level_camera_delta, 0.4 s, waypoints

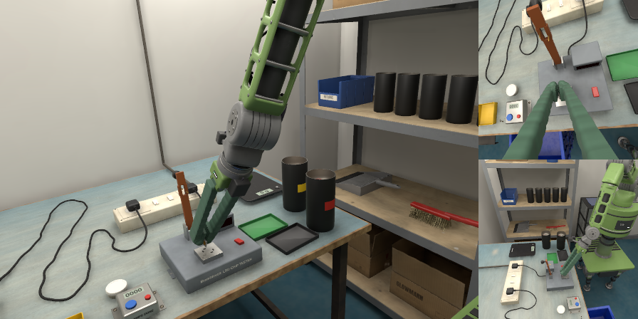R -114 406 661, -40 85 34, 83 19 52, 0. Camera 502, -2 33 94, 100 7 0

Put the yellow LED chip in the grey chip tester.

R498514499500501500500
